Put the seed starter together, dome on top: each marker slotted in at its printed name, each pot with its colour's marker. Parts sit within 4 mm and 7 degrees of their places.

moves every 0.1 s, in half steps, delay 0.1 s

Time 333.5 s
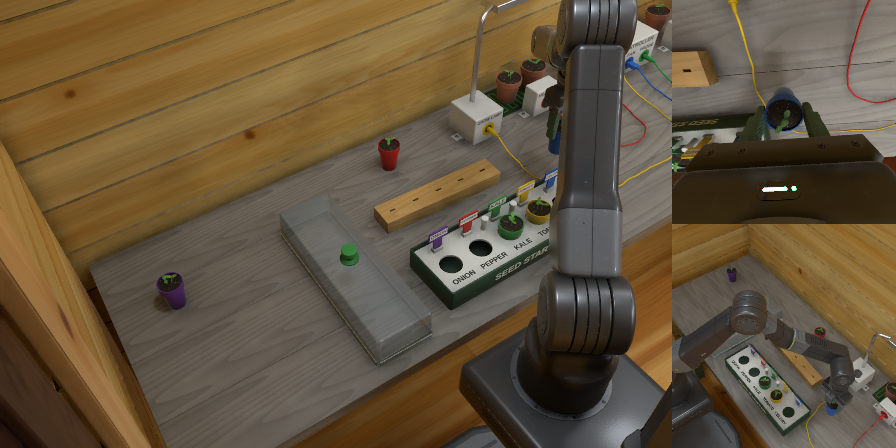C546 R618738545500600500585500552052e593628472

R489422429
R490434417
R488452405
R488470399
R488498401
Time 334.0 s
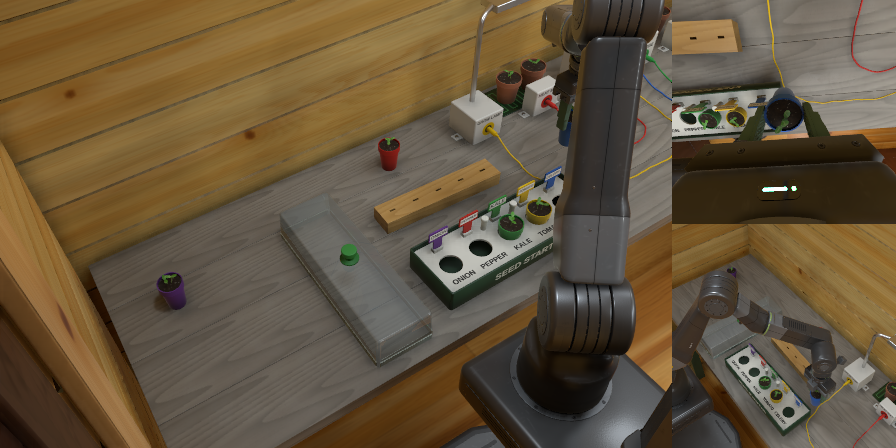C546 R616720525500600500585500552052e590610452

R489526409
R489558429
R492580453
R495578476
R499560490
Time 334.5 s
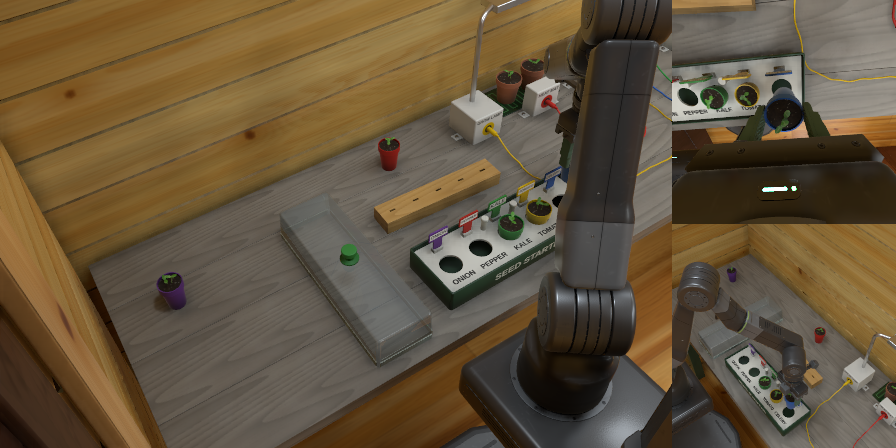C546 R614729505500600500585500552052e589605444

R500532496
R500510496
hold
hold
hold
hold
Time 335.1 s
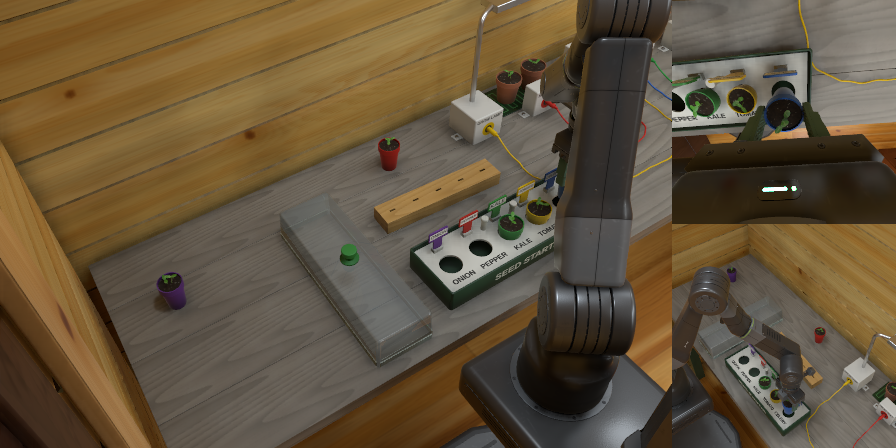C546 R614738504500600500585500552052e590608449

hold
R498522498
R498544498
R498558498
R498554498
R498544498
R500528498
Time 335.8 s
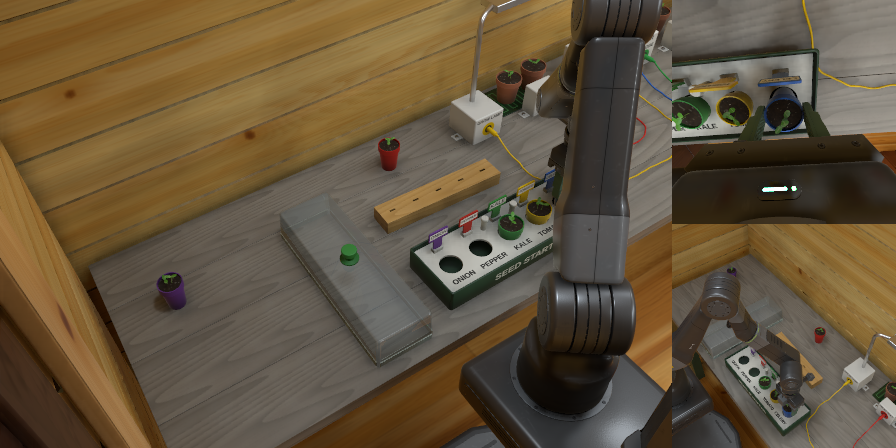C546 R613749504500600500585500552052e591614456

R500512498
hold
hold
R500500498500500500513
hold
hold
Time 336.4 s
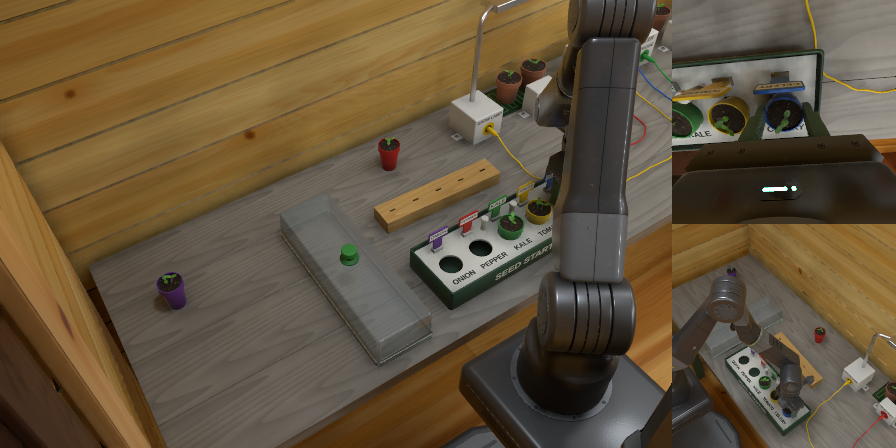C546 R613753504500600500585500552052e591616459

hold
hold
hold
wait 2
R498464496
R496432498500500500503
